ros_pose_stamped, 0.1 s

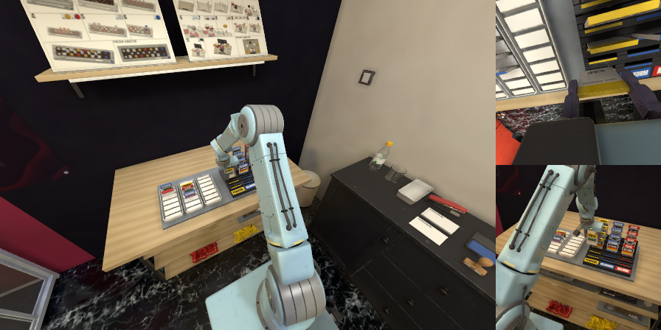R 632 -29 142, 17 -1 -99, 1 -100 1, 57. Base. Camera 15 146 740, 67 -35 -65, -46 -89 0
pose: {position: {x: 0.6317, y: -0.0291, z: 0.1422}, orientation: {x: 0.996, y: 0.004, z: 0.084, w: 0.003}}
gripper: {position: 0.0573}
base: {forward: 0.0000, left: 0.0000, turn_left: 0.000}

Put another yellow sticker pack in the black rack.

pose: {position: {x: 0.6389, y: -0.0494, z: 0.1200}, orientation: {x: 0.996, y: 0.004, z: 0.084, w: 0.004}}
gripper: {position: 0.0547}
base: {forward: 0.0000, left: 0.0002, turn_left: 0.000}
